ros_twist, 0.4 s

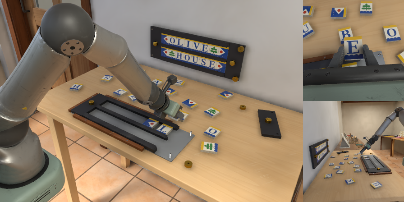R 528 -254 931, 70 -7 -71, -10 -99 0, 44. Base. Camera -205 -672 1512, 69 50 -53, 59 -81 0

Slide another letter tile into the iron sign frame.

twist: {linear: {x: -0.126, y: -0.102, z: -0.076}, angular: {x: 0.00, y: 0.01, z: 0.25}}
gripper: {position: 0.034}
cmd_vel: {linear: {x: 0.000, y: 0.000}, angular: {z: 0.000}}
